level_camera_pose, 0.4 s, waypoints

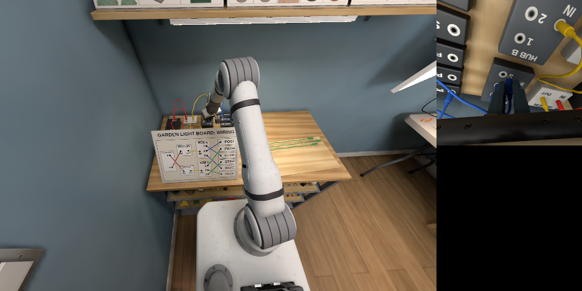R -62 677 712, -20 93 31, -88 -3 -48, 11. Base. Camera 772, 0 80 59, 100 0 0
R485669428480593531412497452011 B500500500

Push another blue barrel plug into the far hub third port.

R486669430468584543419499441000
